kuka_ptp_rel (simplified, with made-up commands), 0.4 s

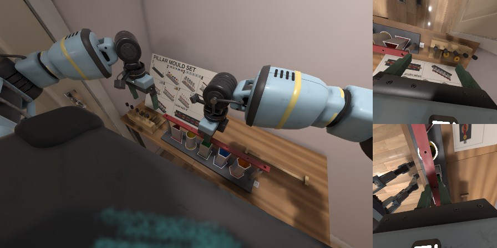R joints 111 -1 -100 89 -84 80 5, 397 86 150, 0 0 -100, 100 -10 0, 20. L joints 102 73 -81 113 91 -96 35, 410 385 195, 0 0 -100, 10 100 0, 110. Torso joints 484. Base. Head 28 51. Camera 124 36 551, 56 30 -77, 47 -88 0

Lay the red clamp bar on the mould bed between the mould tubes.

R: PTP_REL {A1 -0.55, A2 -0.18, A3 -0.41, A4 -0.31, A5 -0.50, A6 -0.40, A7 -0.08}
R: GRIP(9.2)
